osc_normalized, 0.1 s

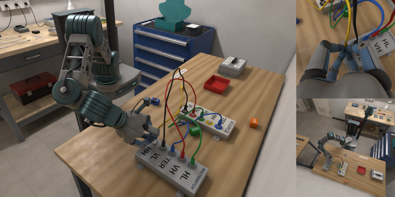R 542 -222 75, 28 60 -75, 42 -78 -46, 3, tips 0 -16 154, 14 0 154, 0 6 157, -10 0 157. Base. Camera 817 -604 583, -49 64 -58, 78 62 2

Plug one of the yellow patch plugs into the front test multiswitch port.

[0.000, 0.000, 0.000, 0.000, 0.000, 0.000, 1.00, 0.000, 0.000, 0.000, 0.000, 0.000, 0.000, 0.000, 0.000, 0.000, 0.000, 0.000, 0.000, 0.000, 0.000, 0.000]
